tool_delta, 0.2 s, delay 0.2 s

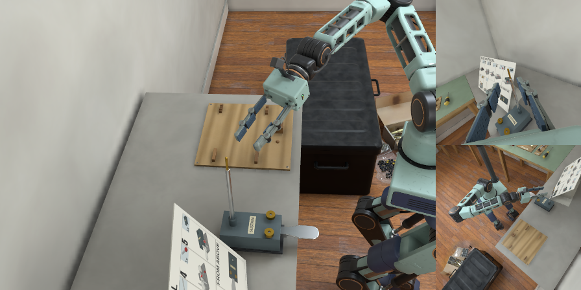R 9 817 837, -61 31 -73, -77 -2 64, 45. Base. Camera 1957, -6 71 71, 100 9 0

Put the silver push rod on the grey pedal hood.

done
